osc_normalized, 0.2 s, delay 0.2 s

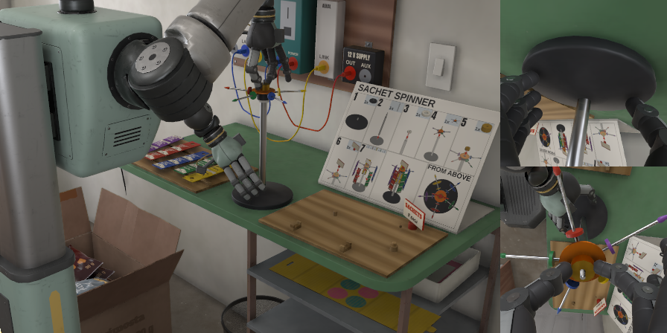R 546 -3 310, 0 -3 -100, 99 16 0, 21, tips 0 -21 144, 23 85 142, 0 18 145, -23 80 144. L 528 11 37, 37 -49 -79, 71 70 -11, 94, tips 0 57 145, 23 -55 146, 0 -55 147, -23 -55 147. Base. Camera -553 -1020 682, 67 65 -37, 70 -72 0

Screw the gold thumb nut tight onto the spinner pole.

[0.000, 0.000, 0.000, 0.000, 0.000, 0.000, 0.64, 0.000, -0.168, 0.074, 0.000, 0.016, -0.009, 0.000, 0.235, 0.133, 0.000, 0.000, 0.000, 0.000, 0.000, 0.000, 0.000, 0.000, 0.000, -0.52, 0.000, 0.008, 0.001, 0.000, 0.000, 0.000, 0.000, 0.000, 0.000, 0.000, 0.000, 0.000, 0.000, 0.000, 0.000]
